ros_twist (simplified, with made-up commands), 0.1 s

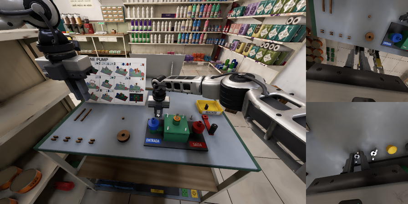R 551 -57 22, 0 0 -100, -13 -99 0, 18. L 412 211 262, 1 0 -100, -13 -99 0, 16. Base. Head -3 38. Camera 126 -4 452, 79 -4 -62, -5 -100 0

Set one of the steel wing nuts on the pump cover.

right_twist: {linear: {x: 0.000, y: 0.000, z: 0.000}, angular: {x: 0.00, y: 0.00, z: 0.00}}
right_gripper: {position: 0.000}
left_twist: {linear: {x: 0.000, y: 0.000, z: 0.000}, angular: {x: 0.00, y: 0.00, z: 0.00}}
left_gripper: {position: 0.016}
cmd_vel: {linear: {x: 0.000, y: 0.000}, angular: {z: 0.00}}
head: {pan: 0.00, tilt: 0.00}
